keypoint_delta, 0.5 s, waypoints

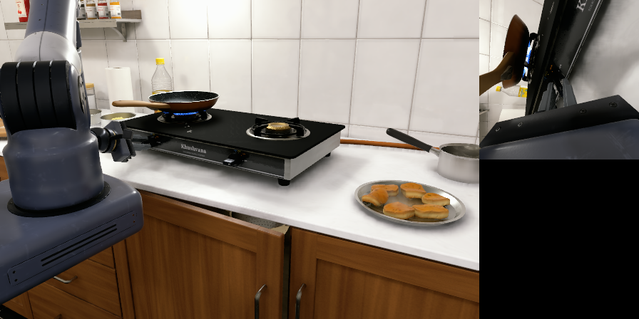R -297 323 1103, 53 29 79, 36 77 -53, 16. Base. Camera 1242, 0 33 95, 100 1 0

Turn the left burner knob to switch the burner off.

R499499501517501489487502508 B500500500
